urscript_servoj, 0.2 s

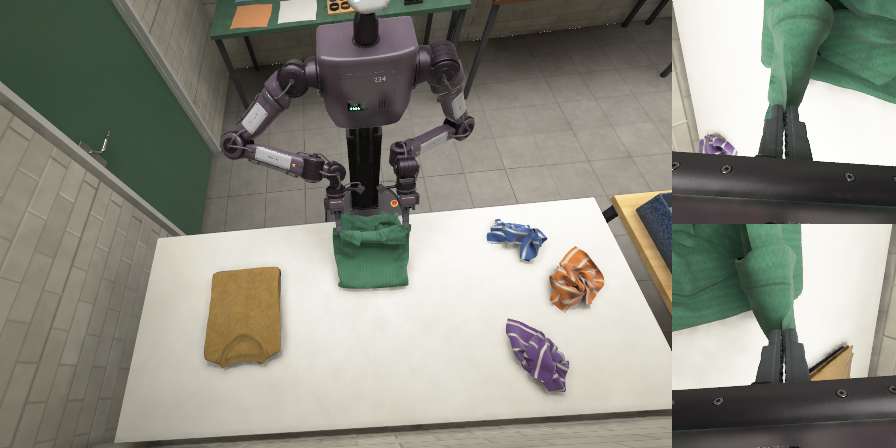R joints 30 54 -67 130 -33 -74 18, 420 -128 978, 64 -1 -77, 77 0 64, 2. L joints -3 27 -54 126 65 -68 -98, 421 113 974, 63 0 -77, -77 1 -63, 2. Torso joints 849. Base. Camera 931 -68 2014, -45 -6 -89, 3 100 -9
servoj([0.5237, 0.9358, -1.1690, 2.2675, -0.5695, -1.2921, 0.3161]) # right
rq_move(249) # right
servoj([-0.0445, 0.4752, -0.9359, 2.1968, 1.1354, -1.1885, -1.7086]) # left
rq_move(250) # left
set_torso([0.849])
set_base([0.000, 0.000, 0.0000])

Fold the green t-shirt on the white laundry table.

servoj([0.7681, 0.9907, -1.5191, 2.2815, -0.3314, -1.2752, 0.2939]) # right
rq_move(250) # right
servoj([-0.1120, 0.4891, -0.9276, 2.2067, 1.0839, -1.1007, -1.6555]) # left
rq_move(253) # left
set_base([0.000, 0.000, 0.0001])
